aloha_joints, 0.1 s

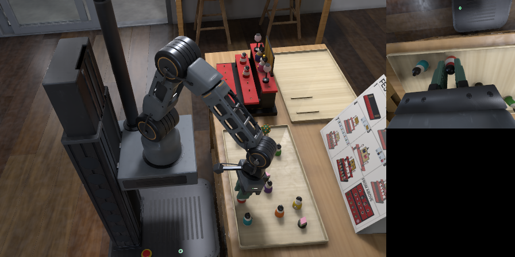R joints 39 16 119 -11 56 144, 315 -245 60, -24 -1 -97, -8 100 1, 18. Torso joints 349. Base. Camera 175 -831 962, 0 70 -72, 100 -6 -6
[0.679, 0.281, 2.072, -0.196, 0.983, 2.506, 0.19, 0.349, 0.000, 0.000, 0.000]

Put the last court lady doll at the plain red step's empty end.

[0.631, 0.219, 2.107, -0.172, 0.995, 2.393, 0.13, 0.349, 0.000, 0.000, 0.000]
